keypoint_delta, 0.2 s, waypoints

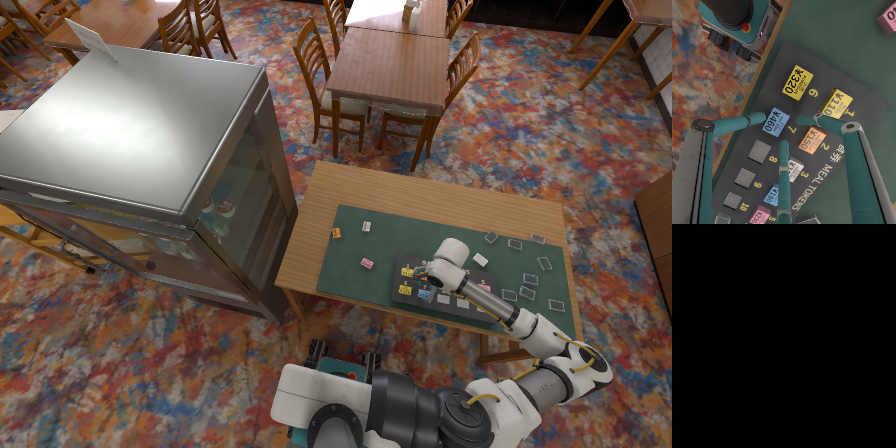R 327 1062 311, 0 100 -4, 26 4 97, 48, tips 0 -39 199, 24 14 200, -21 13 199. Base. Camera 1127, 0 88 48, 100 1 0

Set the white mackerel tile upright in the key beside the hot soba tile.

R471481542492500509510499493t500501500i498499500m500500500 B500500500
